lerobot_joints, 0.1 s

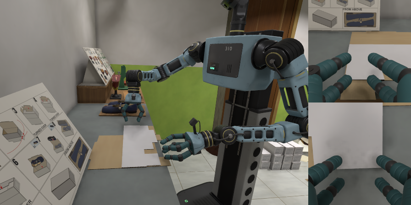R joints 37 48 -47 103 64 -82 58, 479 -203 42, 11 22 -97, 95 -32 3, 46, tips 19 -32 131, 19 31 131, -19 31 131, -19 -31 131. L joints -25 19 -15 117 -7 -12 108, 474 144 49, 92 -30 -24, -31 -95 0, 22, tips 19 19 131, 19 -19 131, -19 -19 131, -19 19 131. Torso joints 682. Base. Camera 782 651 381, -43 -86 -26, -90 43 4
{"right_j1.pos": 36.7, "right_j2.pos": 48.3, "right_j3.pos": -46.7, "right_j4.pos": 102.5, "right_j5.pos": 63.9, "right_j6.pos": -81.9, "right_j7.pos": 58.0, "right_grip.pos": 41, "right_thumb_x.pos": 18.6, "right_thumb_y.pos": -31.5, "right_thumb_z.pos": 131.3, "right_index_x.pos": 18.6, "right_index_y.pos": 30.8, "right_index_z.pos": 130.9, "right_middle_x.pos": -18.6, "right_middle_y.pos": 30.8, "right_middle_z.pos": 130.8, "right_ring_x.pos": -18.6, "right_ring_y.pos": -30.8, "right_ring_z.pos": 130.8, "left_j1.pos": -24.5, "left_j2.pos": 19.2, "left_j3.pos": -15.4, "left_j4.pos": 117.0, "left_j5.pos": -7.4, "left_j6.pos": -12.4, "left_j7.pos": 108.1, "left_grip.pos": 20, "left_thumb_x.pos": 18.6, "left_thumb_y.pos": 18.9, "left_thumb_z.pos": 131.2, "left_index_x.pos": 18.6, "left_index_y.pos": -19.1, "left_index_z.pos": 131.2, "left_middle_x.pos": -18.6, "left_middle_y.pos": -19.2, "left_middle_z.pos": 131.2, "left_ring_x.pos": -18.6, "left_ring_y.pos": 19.1, "left_ring_z.pos": 131.2, "t1.pos": 682.3, "forward.pos": 0.0, "left.pos": 0.0, "turn_left.pos": 0.0}

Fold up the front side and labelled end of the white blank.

{"right_j1.pos": 36.0, "right_j2.pos": 46.7, "right_j3.pos": -48.2, "right_j4.pos": 100.5, "right_j5.pos": 61.5, "right_j6.pos": -80.5, "right_j7.pos": 57.8, "right_grip.pos": 41, "right_thumb_x.pos": 18.6, "right_thumb_y.pos": -31.5, "right_thumb_z.pos": 130.5, "right_index_x.pos": 18.6, "right_index_y.pos": 31.1, "right_index_z.pos": 130.9, "right_middle_x.pos": -18.6, "right_middle_y.pos": 31.1, "right_middle_z.pos": 130.9, "right_ring_x.pos": -18.6, "right_ring_y.pos": -31.1, "right_ring_z.pos": 130.9, "left_j1.pos": -24.2, "left_j2.pos": 16.1, "left_j3.pos": -14.8, "left_j4.pos": 110.2, "left_j5.pos": -8.8, "left_j6.pos": -3.4, "left_j7.pos": 107.2, "left_grip.pos": 19, "left_thumb_x.pos": 18.6, "left_thumb_y.pos": 19.0, "left_thumb_z.pos": 131.3, "left_index_x.pos": 18.6, "left_index_y.pos": -19.0, "left_index_z.pos": 131.4, "left_middle_x.pos": -18.6, "left_middle_y.pos": -19.0, "left_middle_z.pos": 131.4, "left_ring_x.pos": -18.6, "left_ring_y.pos": 19.0, "left_ring_z.pos": 131.4, "t1.pos": 682.4, "forward.pos": 0.2, "left.pos": 0.1, "turn_left.pos": 0.0}
